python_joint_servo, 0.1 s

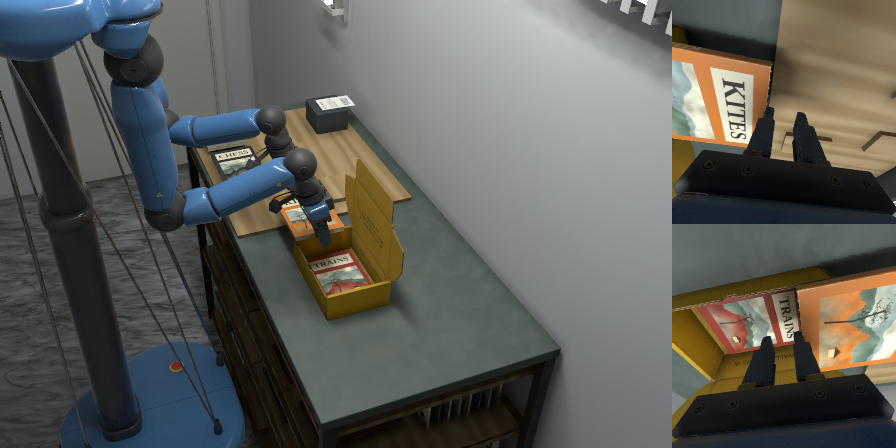R joints 9 -3 115 2 -98 -8, 453 -267 111, 24 -1 -97, 0 100 -1, 27. L joints -39 10 99 -9 -99 37, 453 -36 111, 24 2 -97, -1 100 2, 27. Torso joints 845. Base. Camera -40 -1600 1189, 30 75 -59, 93 -36 1
right.servo_j([0.156, -0.059, 2.009, 0.030, -1.710, -0.145])
right.gripper.move(0.027)
left.servo_j([-0.674, 0.172, 1.735, -0.164, -1.726, 0.637])
left.gripper.move(0.027)
torso.move(0.845)
base.move(0.000, 0.000, 0.000)

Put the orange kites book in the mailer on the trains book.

right.servo_j([0.309, -0.017, 1.968, 0.072, -1.721, -0.288])
right.gripper.move(0.029)
left.servo_j([-0.763, 0.274, 1.603, -0.166, -1.697, 0.729])
left.gripper.move(0.029)
